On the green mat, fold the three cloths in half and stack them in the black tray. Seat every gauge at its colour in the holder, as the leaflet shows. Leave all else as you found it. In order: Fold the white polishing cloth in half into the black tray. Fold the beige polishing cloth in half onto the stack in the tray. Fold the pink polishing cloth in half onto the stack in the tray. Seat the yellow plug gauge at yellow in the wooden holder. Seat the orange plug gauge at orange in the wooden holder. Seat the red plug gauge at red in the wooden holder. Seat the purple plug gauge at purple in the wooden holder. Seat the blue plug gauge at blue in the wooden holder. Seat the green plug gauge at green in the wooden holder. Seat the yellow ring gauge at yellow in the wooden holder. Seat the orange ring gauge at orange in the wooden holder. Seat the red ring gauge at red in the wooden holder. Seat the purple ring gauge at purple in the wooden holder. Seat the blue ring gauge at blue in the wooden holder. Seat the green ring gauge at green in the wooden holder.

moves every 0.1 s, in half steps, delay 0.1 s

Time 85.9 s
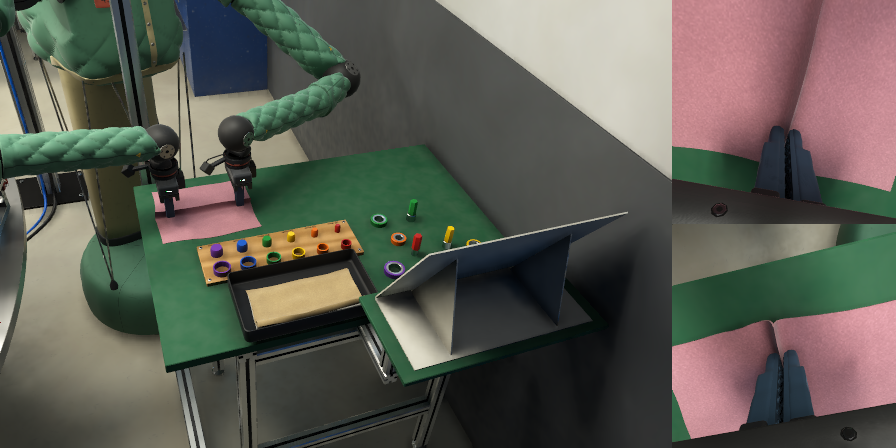C541 R411751539500600500464500593002e306666477 L454751555501600500464500593002e519706662

hold
L500502502
hold
hold
L498504502
hold
R500504500
hold
R500502500
L500502502
hold
hold
L498504502
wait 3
R500504500
L500502502
R500502500
hold
hold
R500498500 L498498502
R500492500 L498492502
R498480502 L500482502
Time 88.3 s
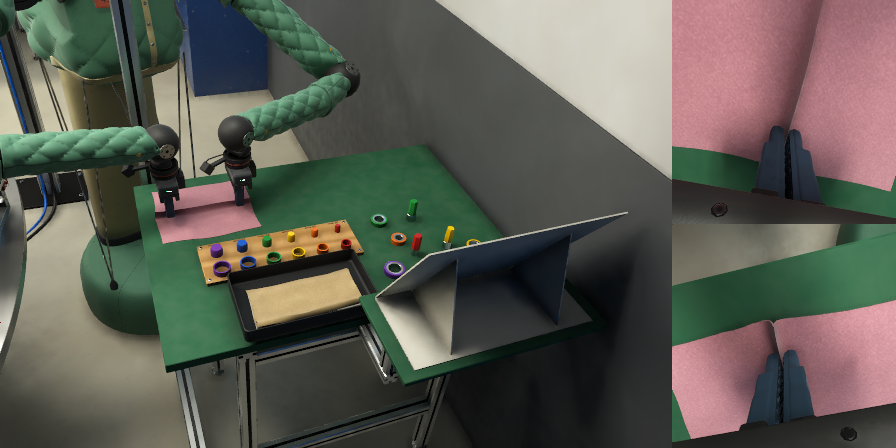C541 R411751539500600500464500593002e306665477 L454751555501600500464500593002e519706662

R498470502 L500470504
R498460502 L498460504
R498456502 L498456502
R500454502 L500454500
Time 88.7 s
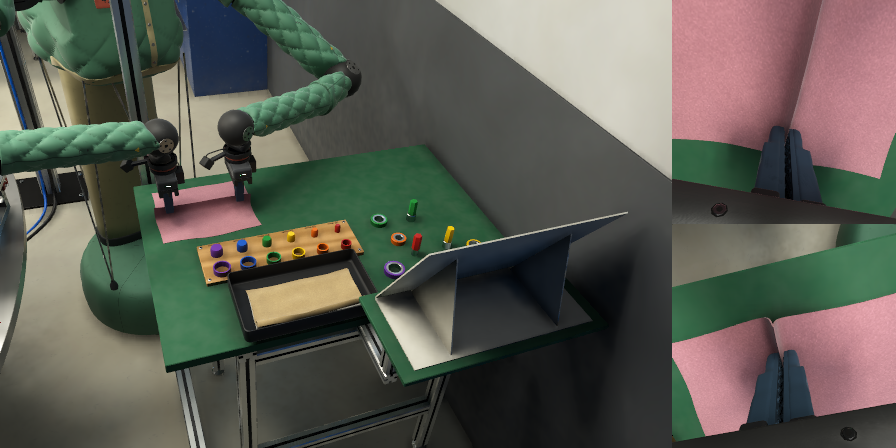C541 R411744539500600500464500593002e305662477 L454744555501600500464500593002e520704661

R500456502 L500454502
R500456502 L500456502
R500454502 L500454502e510482486
R498454502 L498456502
